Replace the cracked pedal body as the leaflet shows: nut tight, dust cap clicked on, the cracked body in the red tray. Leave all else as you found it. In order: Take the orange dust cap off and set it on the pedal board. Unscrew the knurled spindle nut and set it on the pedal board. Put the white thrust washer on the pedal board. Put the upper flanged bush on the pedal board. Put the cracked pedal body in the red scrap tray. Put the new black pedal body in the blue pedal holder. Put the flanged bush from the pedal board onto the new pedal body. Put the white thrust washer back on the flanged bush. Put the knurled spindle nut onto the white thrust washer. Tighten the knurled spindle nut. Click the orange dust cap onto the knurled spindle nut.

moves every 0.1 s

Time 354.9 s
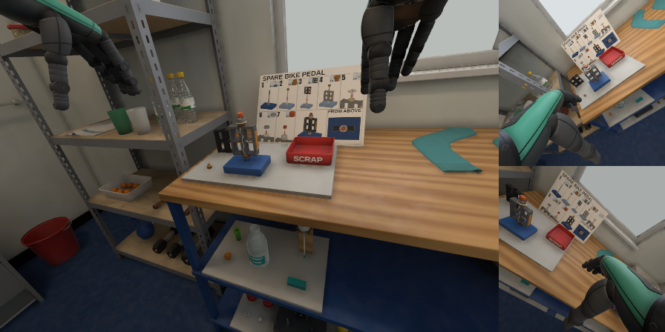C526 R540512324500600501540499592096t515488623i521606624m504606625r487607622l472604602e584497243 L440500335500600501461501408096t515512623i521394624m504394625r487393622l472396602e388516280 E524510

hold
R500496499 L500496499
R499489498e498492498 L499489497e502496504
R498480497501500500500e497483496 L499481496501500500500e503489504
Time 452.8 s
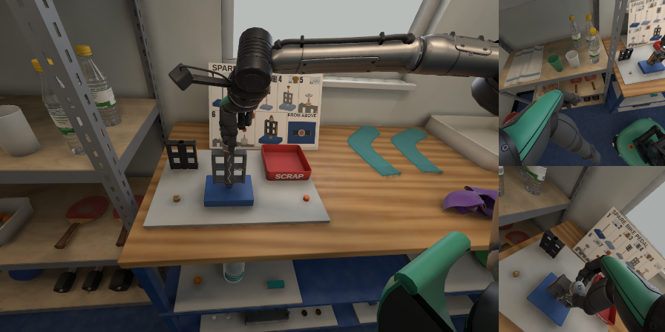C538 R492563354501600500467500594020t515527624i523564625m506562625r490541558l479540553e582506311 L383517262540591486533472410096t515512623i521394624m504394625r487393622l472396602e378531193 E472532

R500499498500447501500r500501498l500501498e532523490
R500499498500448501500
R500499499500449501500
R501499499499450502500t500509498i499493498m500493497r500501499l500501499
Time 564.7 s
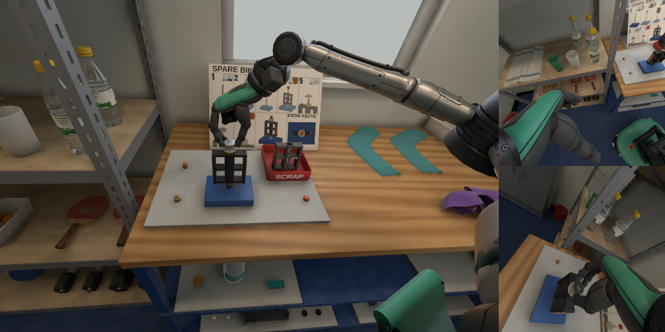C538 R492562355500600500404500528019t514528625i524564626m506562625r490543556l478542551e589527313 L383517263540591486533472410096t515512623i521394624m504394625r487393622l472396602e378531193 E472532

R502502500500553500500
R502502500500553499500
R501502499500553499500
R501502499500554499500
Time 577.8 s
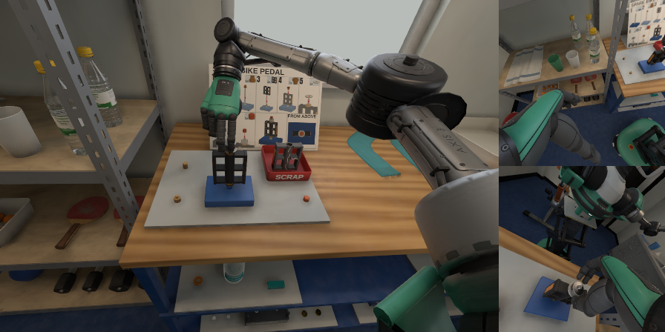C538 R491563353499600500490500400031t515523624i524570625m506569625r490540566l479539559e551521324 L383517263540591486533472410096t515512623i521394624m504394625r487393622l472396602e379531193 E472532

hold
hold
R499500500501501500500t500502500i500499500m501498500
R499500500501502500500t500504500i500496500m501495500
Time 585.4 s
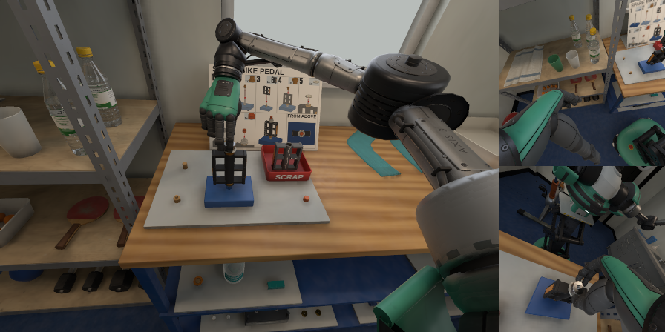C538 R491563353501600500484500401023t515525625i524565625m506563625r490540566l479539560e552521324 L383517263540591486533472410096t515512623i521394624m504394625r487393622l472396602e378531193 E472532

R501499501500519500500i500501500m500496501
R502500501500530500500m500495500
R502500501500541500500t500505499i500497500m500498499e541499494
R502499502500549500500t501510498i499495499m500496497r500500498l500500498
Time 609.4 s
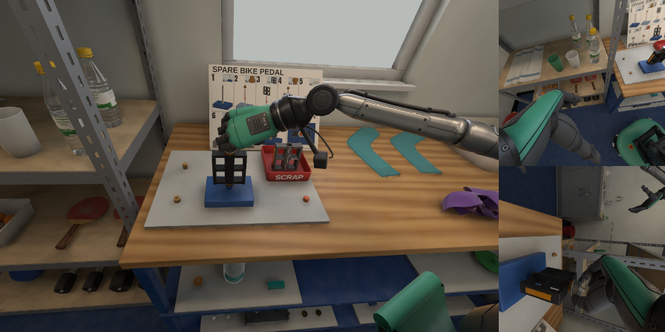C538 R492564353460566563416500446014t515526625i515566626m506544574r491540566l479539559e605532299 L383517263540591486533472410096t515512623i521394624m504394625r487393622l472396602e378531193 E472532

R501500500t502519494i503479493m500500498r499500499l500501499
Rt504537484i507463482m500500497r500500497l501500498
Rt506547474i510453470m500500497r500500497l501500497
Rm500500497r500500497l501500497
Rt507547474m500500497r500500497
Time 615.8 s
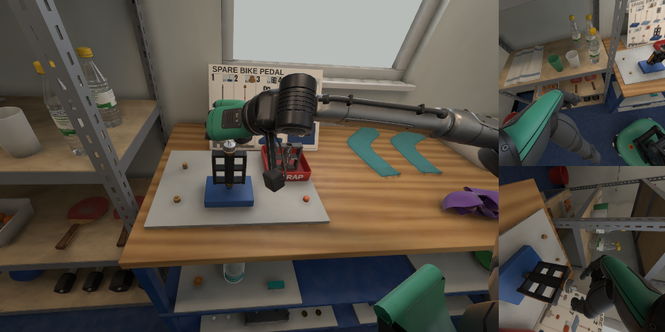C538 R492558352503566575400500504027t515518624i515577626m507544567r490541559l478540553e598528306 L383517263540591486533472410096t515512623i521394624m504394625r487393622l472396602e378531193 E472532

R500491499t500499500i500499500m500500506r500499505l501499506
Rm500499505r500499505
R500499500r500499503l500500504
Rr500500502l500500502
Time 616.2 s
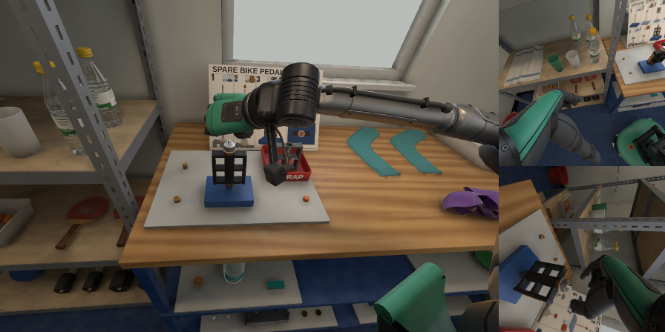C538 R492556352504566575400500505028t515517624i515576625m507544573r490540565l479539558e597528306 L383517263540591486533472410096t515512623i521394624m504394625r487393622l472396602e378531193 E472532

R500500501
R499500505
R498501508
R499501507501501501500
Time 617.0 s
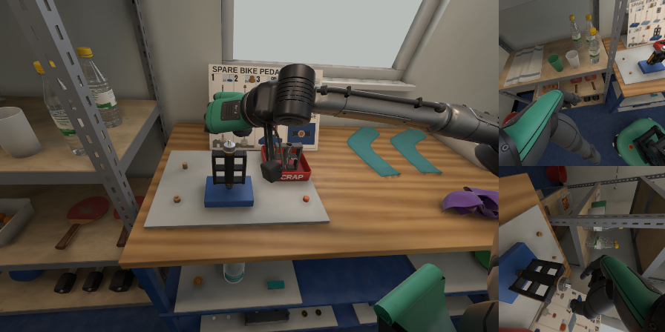C538 R491556355504566575400499505028t515517624i515576626m507543574r490540566l479539560e597528307 L383517263540591486533472410096t515512623i521394624m504394625r487393622l472396602e378531193 E472532

hold
hold
R500505499t500502500i500497500
R500511499t500505500i500494500
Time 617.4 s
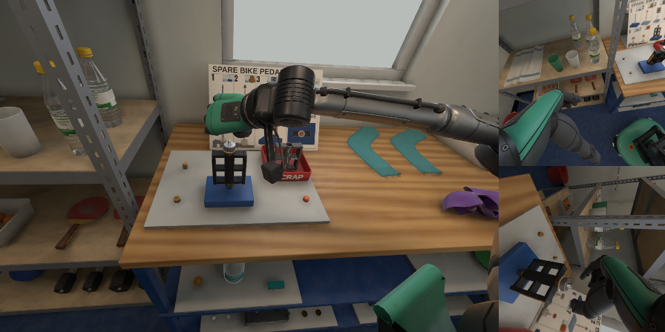C538 R491558355504566575400500505026t515518624i515574626m507543574r490540566l479539560e597528307 L383517263540591486533472410096t515512623i521394624m504394625r487393622l472396602e378531193 E472532

R500515499
R500515499t500504500i500494500m500500501
R500512499t500503500i500494500
R500507500t500503500i500494500
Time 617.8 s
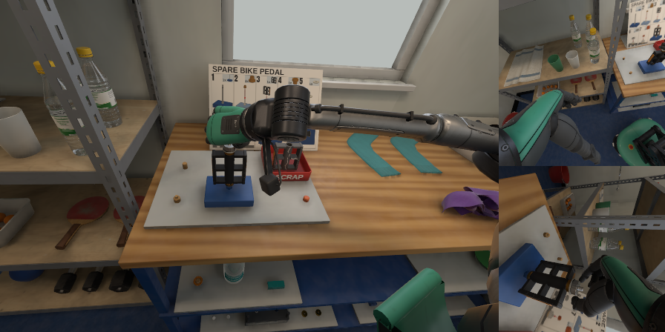C538 R491563354504566575400500505017t515523624i515567626m507543574r490540566l479539560e597530307 L383517263540591486533472410096t515512623i521394624m504394625r487393622l472396602e378531193 E472532

R500503500t500504500i500494500
Rt500504500i500494500
Rt500504500i501494500
Rt501500500i500497499
Rt502516496i503483494m500500498r500500499l500500499
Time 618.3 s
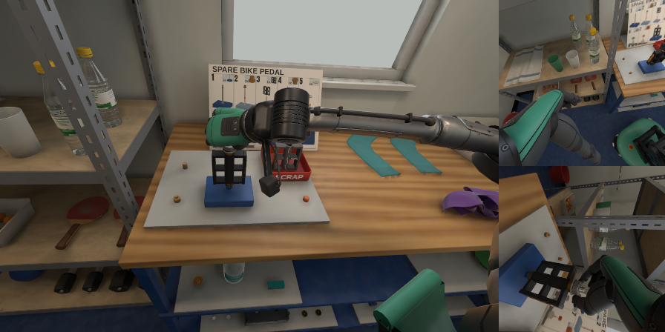C538 R491564355504566575400500505012t514525624i515562626m507543575r490540566l479539560e597530307 L383517263539591486533472410096t515512623i521394624m504394625r487393622l472396602e378531193 E472532

Rt504532488i506469485m500500497r500500497l500500497
Rt506544478i509458474m500500497l501500497
R500499498t507546475i510458470m500500497r500500497
Rt507544475i510458470m500500497r500500497l501501498
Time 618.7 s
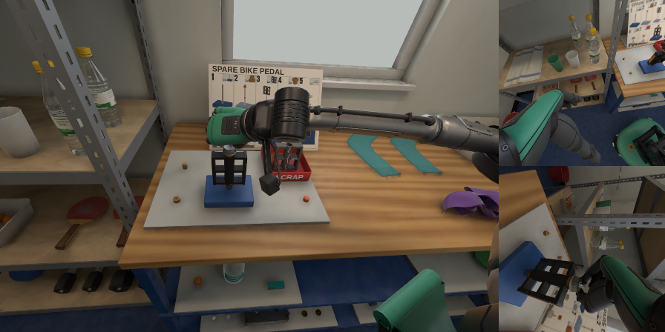C538 R491564355504566575400500505000t513539621i518548621m507543571r490540563l479539557e597530307 L383517263540591486533472410096t515512623i521394624m504394625r487393622l472396602e378531192 E472532

R500499495499500500500t509532481i507469477m500500497l501500498
Rt510525486i506473480m500500497r500500497l500500498
Ri505478484m500500497l500500498
Rt505480510i496518509m500499500r500500499l500500499
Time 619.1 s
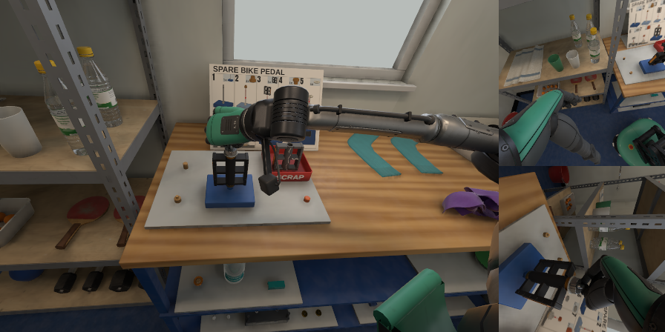C538 R491564355504566575400500505000t510553615i519539617m507544568r491540559l479540554e597530307 L383517263540591486533472410096t515512623i521394624m504394625r487393622l472396602e379531193 E472532

Rt505486509i496520508m500500507r500500507l500500506
R502500497t506487508i497517506
Rt507491505l500500504
Ri500498499
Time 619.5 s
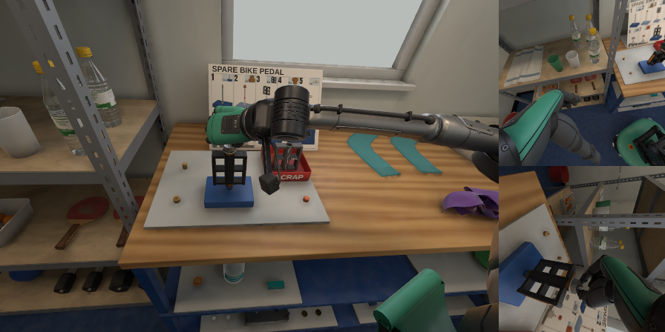C538 R491563355504566575400500505000t508541623i516559626m507544574r491540566l479539559e597530307 L383517263539591486533472410096t515512623i521394624m504394625r487393622l472396602e378531193 E472532

R500501496500500500500t509518493i504478491m500500498r499500498l500500499
Rt512535481i508463479m500500497r500500497l500500497
Rt514542471i510458470m500500497r500500497
Rt513536474m500500497r500500497l501501497
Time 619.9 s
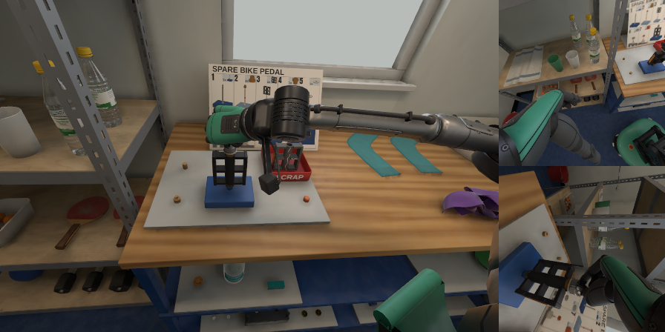C538 R490563355503566575400500505000t508555617i517550623m507544572r490540563l479539557e597530307 L383517263540591486533472410096t515512623i521394624m504394625r487393622l472396602e378531193 E472532

R501499499500500500500t513527481i509464472m500500497r500500497
Rt512523484i507471478m500500497r500500497l501501498
Rm500500497r500500497l500500498
Rt512524483m500500497l500500498
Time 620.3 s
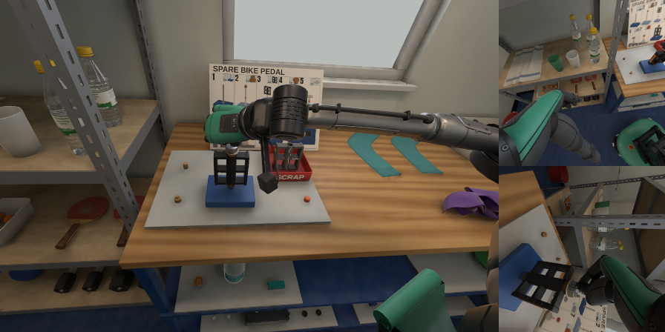C538 R490563355503566575400499505000t509556616i518544620m506547569r490540560l479540554e597530307 L383517263540591486533472410096t515512623i521394624m504394625r487393622l472396602e379531192 E472532

Rt512525483i507470477m500500497r500501497l500500498
Rl500501498
Rt510521486i507473479m500500498
R502499498t509514492i506479484m500499499
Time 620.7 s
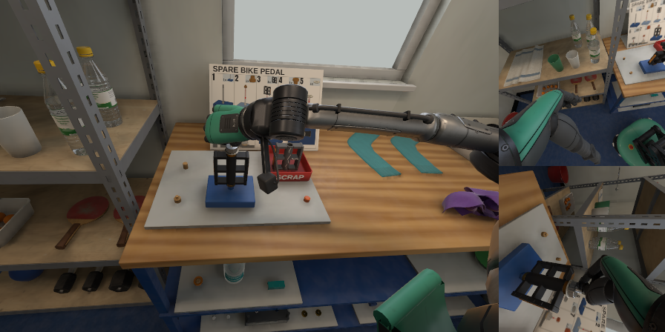C538 R490563355503566575400499505000t509557616i518544621m506548568r490541557l479541552e597530307 L383517263540591486533472410096t515512623i521394624m504394625r487393622l472396602e379531193 E472532

R500499500t506495503i502497496m500499501r500499502l500500503
R499497500t504476509i499516502m500495506r500500505l501497505
R499494499t503472509i499520504m500496506r500499505l501498506
R500489498t504471508i498518504l500499504
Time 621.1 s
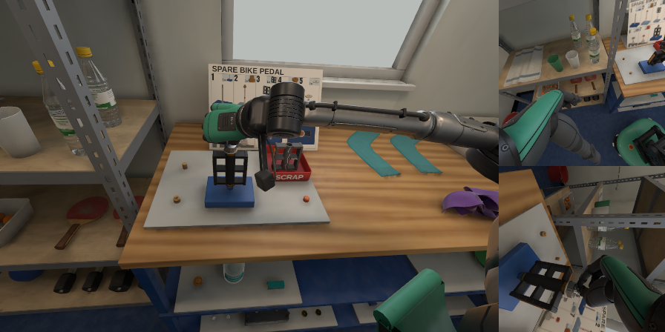C538 R489562356503566575400499505000t510540623i519557622m506544572r491540562l479539557e595529308 L383517263539591486533472410096t515512623i521394624m504394625r487393622l472396602e378531193 E472532

R500486500t504484503i498509502m500499502r500500502l500500503
R500484500t502496500r500500502
R501483499t501502499i499499500
R502488498r499500502
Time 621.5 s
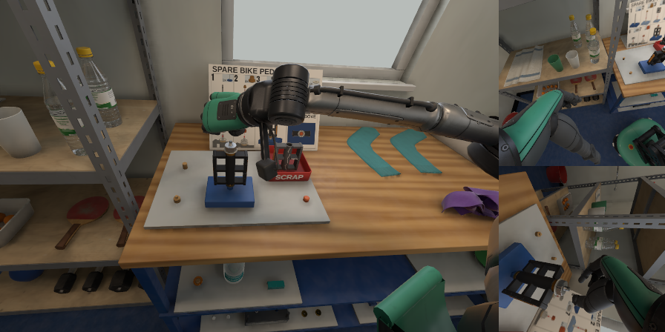C538 R489557356503566575400499505013t514526626i517566624m506543574r491540564l479539559e595528308 L383517263540591486533472410096t515512623i521394624m504394625r487393622l472396602e378531193 E472532

Rt500502500i499499501
Rt500502500
hold
Rt500499500i499501500
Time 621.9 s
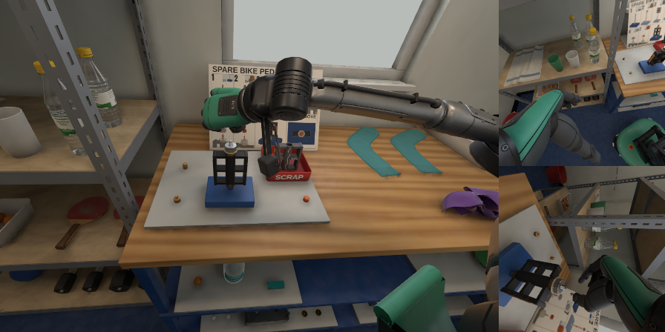C538 R490555356503566575400500505010t514529625i516565625m506543574r490540565l479539560e595528308 L383517263540591486533472410096t515512623i521394624m504394625r487393622l472396602e378531193 E472532

R502500499500492500500t500493499i499507499
R506501496500480500500t500488499i499512499
R509501495500473500500t501484500i500516500
R510501496500471500500t501487500i500512500
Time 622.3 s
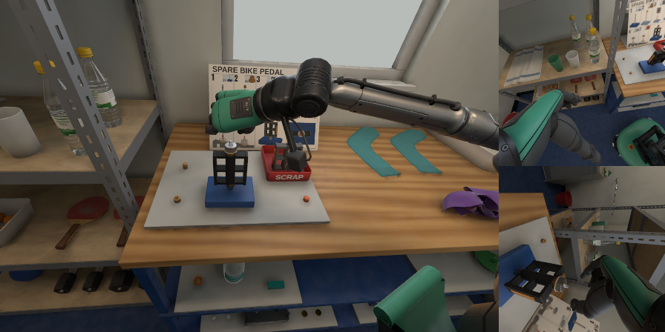C538 R491555354483566573403501477031t515515625i515580625m506543574r490540566l479539560e601530303 L383517263540591486533472410096t515512623i521394624m504394625r487393622l472396602e378531193 E472532

R509501497500471500500
R507501498499472501500i500502501
R504500499499480502500i500500501
R502499499
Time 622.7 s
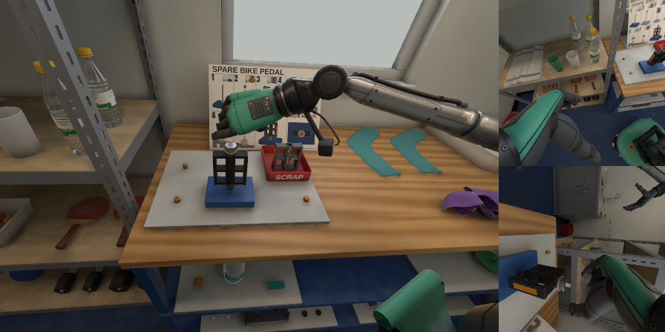C538 R493556353460566564415499447038t515510624i515583626m506543574r490540566l479539560e605531299 L383517263540591486533472410096t515512623i521394624m504394625r487393622l472396602e378531193 E472532

hold
R501500499500499500500
R500500500500499499500
hold
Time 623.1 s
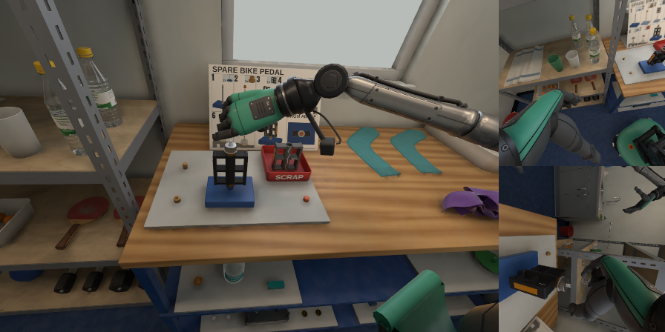C538 R493556353459566563416500446038t515510624i515583626m506543574r490540566l479539560e605532299 L383517263540591486533472410096t515512623i521394624m504394625r487393622l472396602e378531193 E472532

hold
hold
R501506499t500501500
R502512499t500505500i500496500
R502516499
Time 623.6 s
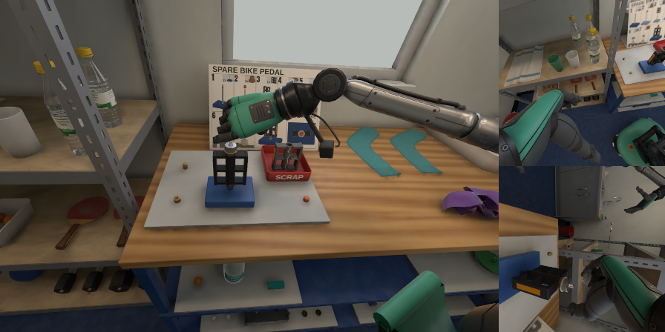C538 R493558353460566563416500446038t515510624i515583626m506543574r490540566l479539560e605532299 L383517263540591486533472410096t515512623i521394624m504394625r487393622l472396602e378531193 E472532

R501516499t500504500i500496500
R500513499t500504500i500495500
R500508500i500495500
Rt500504500i500494500
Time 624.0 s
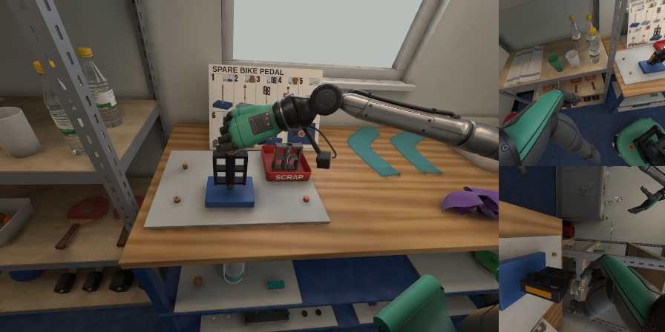C538 R493564352460566563416500446028t515516625i515576626m506543574r490540566l479539560e606533298 L383517263540591486533472410096t515512623i521394624m504394625r487393622l472396602e378531193 E472532

Rt500504500i500494500
Rt500504500i500494500
Rt500504500i500493500
Rt500505500i500493500
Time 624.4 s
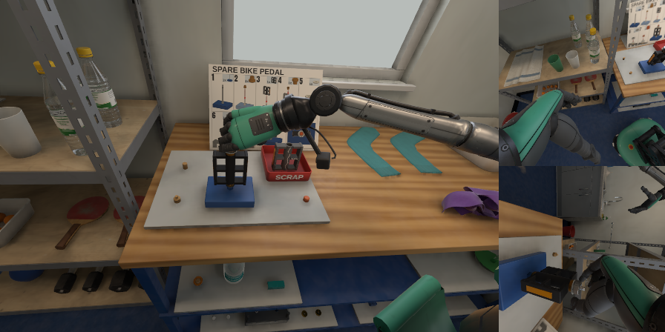C538 R493564353460566563416500446020t515521625i515569626m506543574r490540566l479539560e606533298 L383517263540591486533472410096t515512623i521394624m504394625r487393622l472396602e378531193 E472532

Rt500505500i500496500
Rt500505500i500499499
Rt500505500
Rt500505500
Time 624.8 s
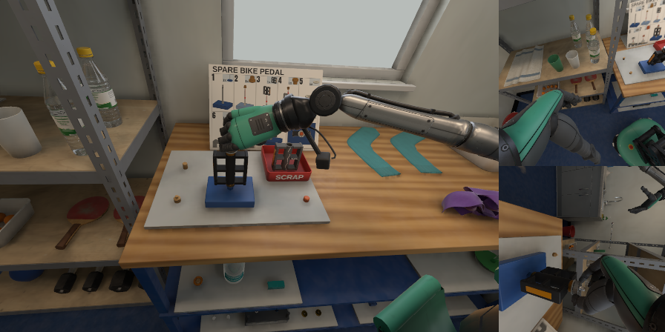C538 R493564352460566563416500446013t515527625i515568626m506543574r490540566l479539560e606533298 L383517263540591486533472410096t515512623i521394624m504394625r487393622l472396602e378531193 E472532

Rt500505500
Rt501517495i503481495m500500498r500500499l500500499
R500500499t503534485i506464484m500500497r500500497l500500497
Rt506546473i509453472m500500497l501500497
Rt506545474i509454472m500500497r500500497
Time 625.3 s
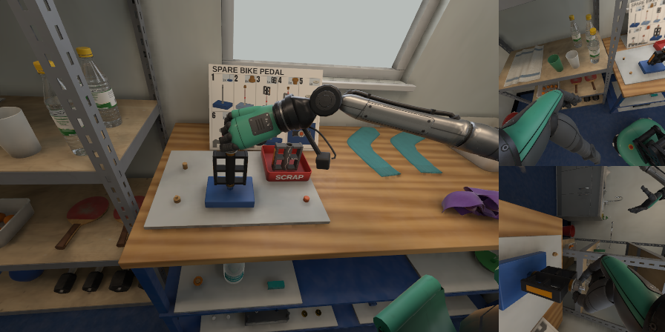C538 R494564353460566564415500447008t516532624i515567625m506543571r490540563l479539557e606533298 L383517263540591486533472410096t515512623i521394624m504394625r487393622l472396602e378531193 E472532

Rt506545474i510453471m500500497r500500497l501501497
Rt505543475m500500497
Rm500500497r500501497l500500498
Rm500500497r500501497l500500498
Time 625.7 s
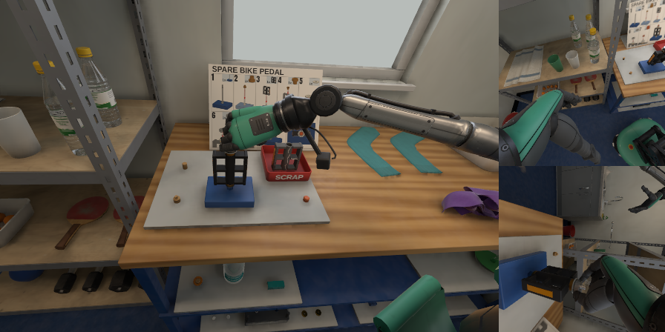C538 R494564353460566564415500447007t516533624i515568625m507543567r490540559l479540554e606533298 L383517263539591486533472410096t515512623i521394624m504394625r487393622l472396602e378531193 E472532

hold
R499499498500501501500m500500497r500501498l500501498
R499499498500504501500
R499499498500505500500
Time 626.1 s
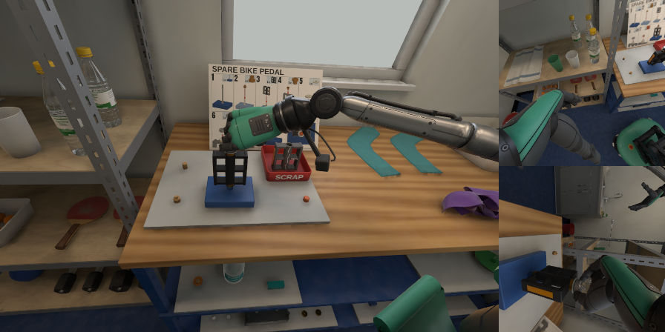C538 R494564353461566565414500449007t515533624i515568625m507543564r490541557l478541552e606533297 L383517263539591486533472410096t515512623i521394624m504394625r487393622l472396602e378531193 E472532

R499499499500506499500i511451471m500501499r500501499l500501499
R498499499500506500500
R499499499500506500500
R499499499500506500500
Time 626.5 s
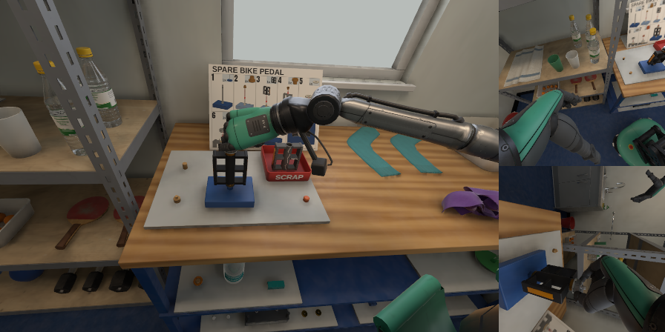C538 R494564353468566568410500457008t514533624i515568625m507544563r490542556l478542551e606533298 L383517263539591486533472410096t515512623i521394624m504394625r487393622l472396602e378531193 E472532

R499499499500507500500
R499499499500507500500
R499499499500507500500
R499499499501507500500
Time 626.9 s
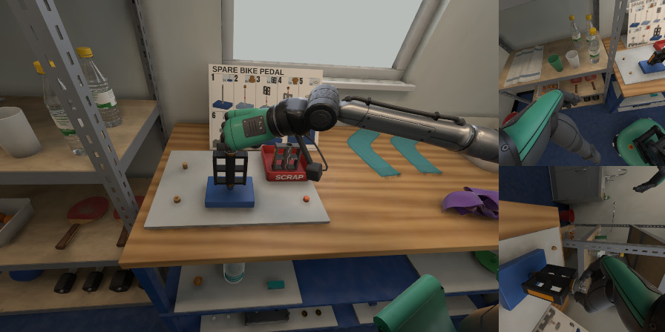C538 R494564352474566570406500465008t513532624i515567624m507544563r490542556l478542551e606533298 L383517263539591486533472410096t515512623i521394624m504394625r487393622l472396602e378531193 E472532

R499499499501506500500
R499499499500505500500t509543474i510453473m500501499r499501500
R500499500500504500500
hold
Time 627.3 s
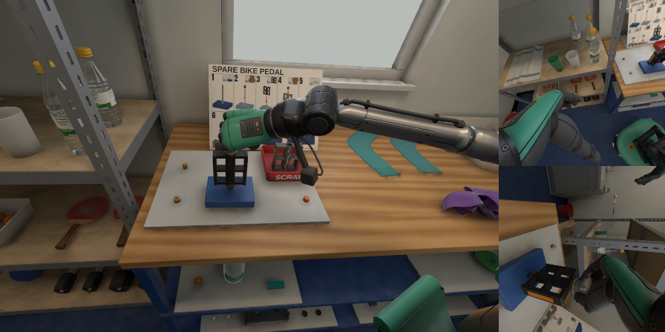C538 R493564352477566572404499471009t512532624i516566624m507545562r490543556l478542551e606533298 L383517263539591486533472410096t515512623i521394624m504394625r487393622l472396602e378531193 E472532

R500499500501503499500
R500499500500503499500t510544474
R500499500500503499500
R501499500500503500500
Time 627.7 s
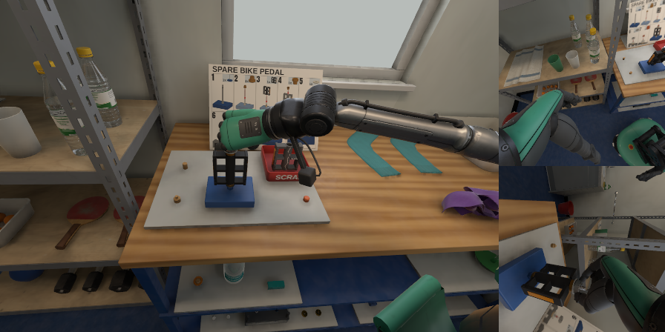C538 R493564352480566572404500473009t512532624i516566624m507545562r489543556l478542551e605533299 L383517263540591486533472410096t515512623i521394624m504394625r487393622l472396602e378531193 E472532

R501499500501503500500t511545473i509455474
R501499500500503499500
R500499500500503499500
R500499500500504500500
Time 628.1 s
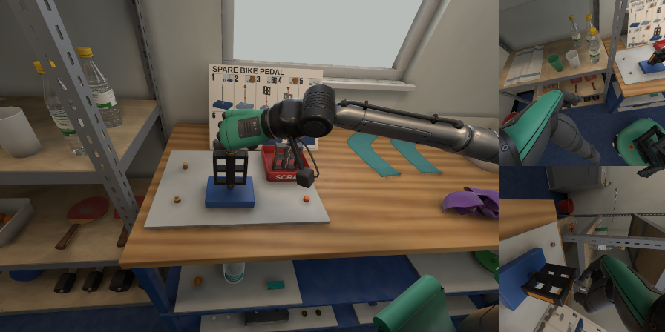C538 R493564352482566573403499476009t513531624i516566624m507545562r489543556l478542551e605533299 L383517263540591486533472410096t515512623i521394624m504394625r487393622l472396602e378531193 E472532

hold
R501499500501503499500
R501499500501503499500
R500500500500499500500t513545473i509455476
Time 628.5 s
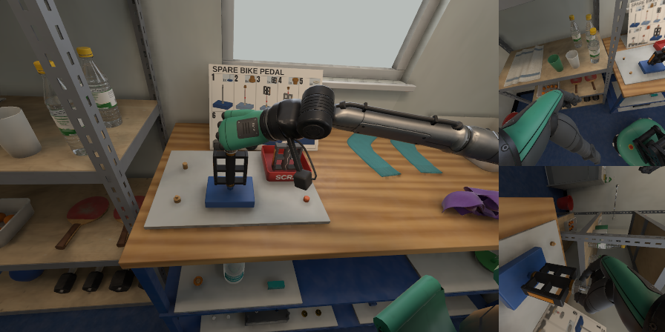C538 R493564352483566573402500478009t512531624i516565623m507545562r489543556l478542551e605533299 L383517263540591486533472410096t515512623i521394624m504394625r487393622l472396602e378531193 E472532

hold
hold
hold
R500499500500502500500
Rt508530487i505471489
